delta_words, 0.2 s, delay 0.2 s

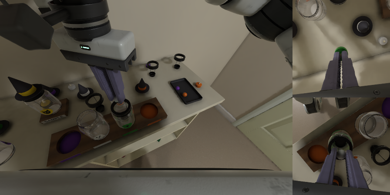R -87 223 176, 0 100 0, -95 0 30, 21. L -240 199 395, 0 100 -1, -97 0 -25, 5. Base. Head 0 52. Camera 1308, 0 79 61, 100 0 0

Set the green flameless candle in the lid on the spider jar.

R right 0 tipaway 0 close 3 L right 0 close 5 B500500513 E499499
